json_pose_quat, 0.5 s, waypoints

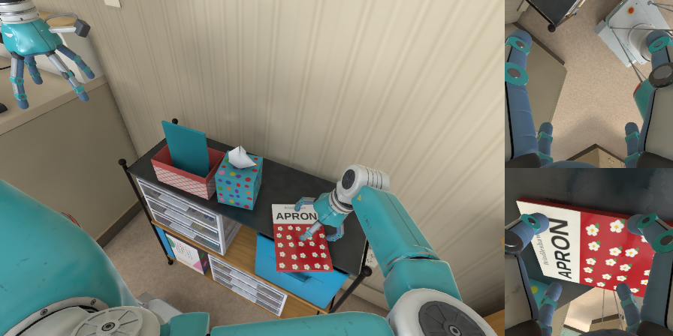R 497 -389 788, 5 31 -95, -98 21 2, 98, tips 0 -56 123, 54 0 123, 0 55 123, -54 0 123. L 344 177 1101, 0 0 -100, 0 -100 0, 126, tips 0 73 123, 73 0 123, 0 -73 123, -73 0 123. Camera 90 -397 1359, 64 31 -71, 45 -89 2
{"right": {"position": [0.497, -0.389, 0.788], "rotation": [0.117, -0.618, 0.771, 0.105], "gripper": 0.098, "thumb": [0.000, -0.056, 0.123], "index": [0.054, 0.000, 0.123], "middle": [0.000, 0.055, 0.123], "ring": [-0.054, 0.000, 0.123]}, "left": {"position": [0.344, 0.177, 1.101], "rotation": [0.000, -1.000, 0.000, 0.001], "gripper": 0.126, "thumb": [0.000, 0.073, 0.123], "index": [0.073, 0.000, 0.123], "middle": [0.000, -0.073, 0.123], "ring": [-0.073, 0.000, 0.123]}}

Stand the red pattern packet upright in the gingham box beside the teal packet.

{"right": {"position": [0.484, -0.403, 0.799], "rotation": [0.224, -0.633, 0.727, 0.143], "gripper": 0.065, "thumb": [0.000, -0.043, 0.123], "index": [0.032, 0.000, 0.123], "middle": [0.000, 0.033, 0.123], "ring": [-0.033, 0.000, 0.123]}}
